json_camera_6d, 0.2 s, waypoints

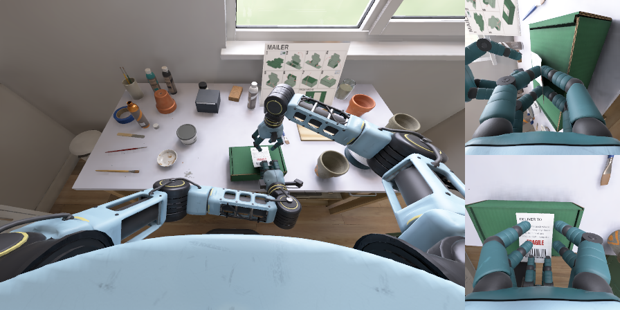R 133 -41 624, 1 51 86, 100 -9 4, 34, tips 19 -25 131, 19 25 131, -19 25 131, -19 -25 131. L 133 41 603, -4 -50 87, 3 87 50, 0, tips 19 3 131, 19 -7 131, -19 -4 131, -19 6 130. Base. Head 1 60. Camera 1395, 0 -50 -86
{"right": {"position": [0.133, -0.041, 0.624], "rotation": [-0.097, -0.858, 0.505, 0.995, -0.089, 0.041], "gripper": 0.034, "thumb": [0.019, -0.025, 0.131], "index": [0.019, 0.025, 0.131], "middle": [-0.019, 0.025, 0.131], "ring": [-0.019, -0.025, 0.131]}, "left": {"position": [0.133, 0.041, 0.603], "rotation": [0.999, -0.042, 0.018, 0.028, 0.868, 0.496], "gripper": 0.000, "thumb": [0.019, 0.003, 0.131], "index": [0.019, -0.007, 0.131], "middle": [-0.019, -0.004, 0.131], "ring": [-0.019, 0.006, 0.130]}, "base": [0.000, 0.000, 0.000], "head": [0.012, 1.040]}

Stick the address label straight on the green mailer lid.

{"right": {"position": [0.121, -0.027, 0.644], "rotation": [-0.068, -0.864, 0.499, 0.998, -0.064, 0.027], "gripper": 0.034, "thumb": [0.019, -0.025, 0.131], "index": [0.019, 0.025, 0.131], "middle": [-0.019, 0.025, 0.131], "ring": [-0.019, -0.025, 0.131]}, "left": {"position": [0.133, 0.044, 0.608], "rotation": [0.999, -0.044, 0.016, 0.033, 0.897, 0.440], "gripper": 0.000, "thumb": [0.019, -0.017, 0.119], "index": [0.019, 0.023, 0.110], "middle": [-0.019, 0.024, 0.112], "ring": [-0.019, -0.022, 0.111]}, "base": [0.000, 0.000, 0.000], "head": [0.012, 1.040]}
